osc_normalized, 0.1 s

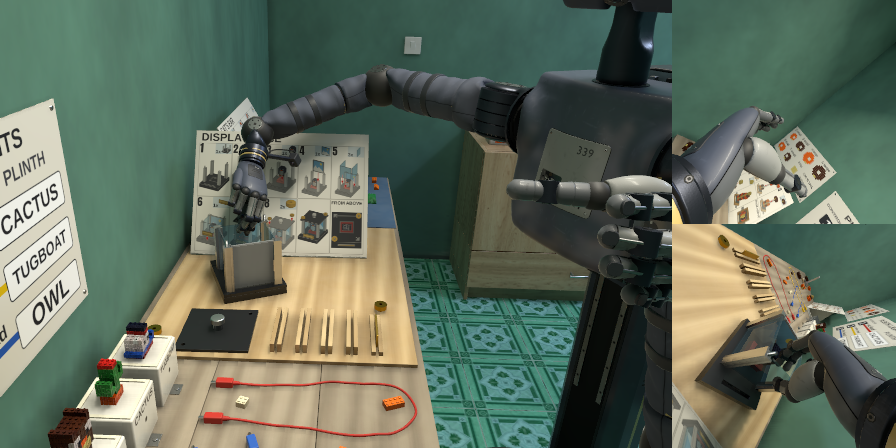R 535 -461 125, 42 8 -90, 4 99 10, 15, tips 15 32 124, 24 62 125, 7 62 125, -10 41 62, -22 39 56. L 516 363 481, 95 -28 14, -25 -95 -22, 96, tips 15 12 123, 21 -106 124, 4 -106 125, -13 -107 122, -28 -104 102. Base. Camera 792 610 608, -37 -84 -40, -92 40 3

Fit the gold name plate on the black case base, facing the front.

[0.000, 0.000, 0.000, 0.000, 0.000, 0.000, 0.68, 0.000, 0.000, 0.000, 0.000, 0.000, 0.000, 0.000, 0.000, 0.000, 0.000, 0.000, 0.007, 0.000, 0.001, 0.007, 0.000, 0.000, 0.000, 0.000, 0.000, 0.000, -1.00, 0.000, 0.000, 0.000, 0.000, 0.000, 0.000, 0.000, 0.000, 0.000, 0.000, 0.000, 0.000, 0.000, 0.000, 0.000, 0.000, 0.000, 0.000]
